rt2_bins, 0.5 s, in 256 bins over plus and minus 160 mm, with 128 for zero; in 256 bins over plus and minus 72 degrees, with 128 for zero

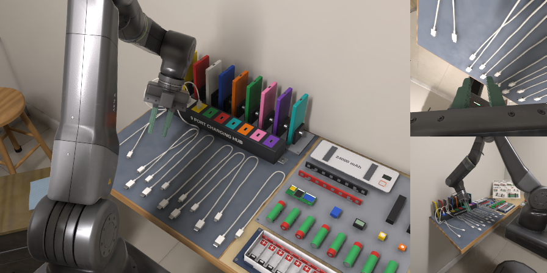R 443 178 120, -51 -1 -86, 54 -78 -31, 27. Base. Camera -119 -424 836, 58 46 -67, 60 -80 -2

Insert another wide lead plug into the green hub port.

0 64 132 101 80 158 81 193 128 128 128
